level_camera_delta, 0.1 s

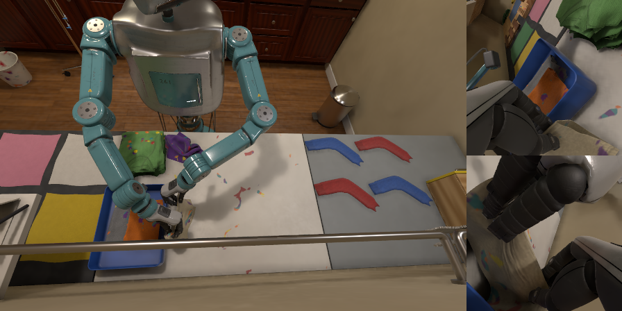R -145 801 88, 3 87 -49, 100 -5 -4, 0, tips 16 36 124, 21 53 126, 5 48 126. L -146 802 201, 9 95 -28, 99 -5 16, 0, tips 14 -34 125, 21 -48 125, 5 -49 127. Base. Camera 905, 8 89 45, 100 -9 0

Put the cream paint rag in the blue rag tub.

R500500500t503534483i499477488m501487492 L500500501500500500501t505463482i497523488m500514491 B501493500
